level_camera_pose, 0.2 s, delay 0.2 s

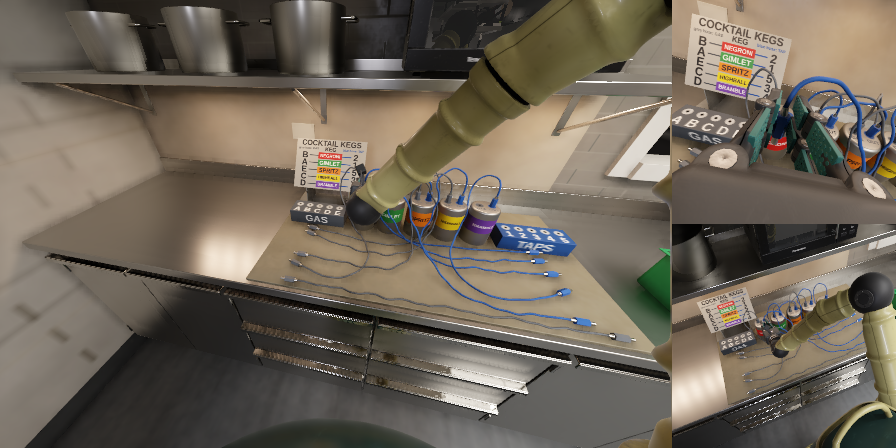R 95 337 673, 12 23 97, 99 8 -14, 18. Base. Camera 604, 0 60 80, 100 0 0
R524584418512523597599508486018 B500500500

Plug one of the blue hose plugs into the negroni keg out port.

R532590438519503598598502481000
